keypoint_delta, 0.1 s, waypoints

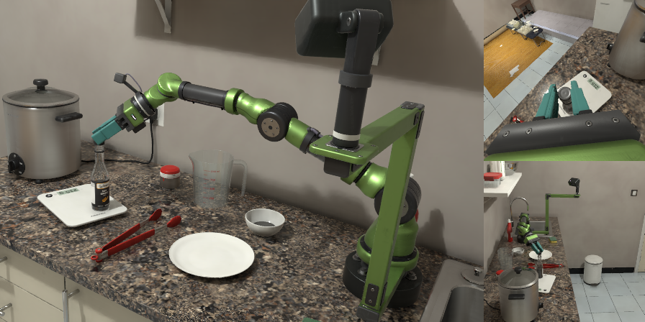R -334 402 1194, -78 60 -17, -21 0 98, 27. Camera 625, 3 35 94, 100 -8 0

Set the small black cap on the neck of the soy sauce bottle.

R500505500495501527506501475
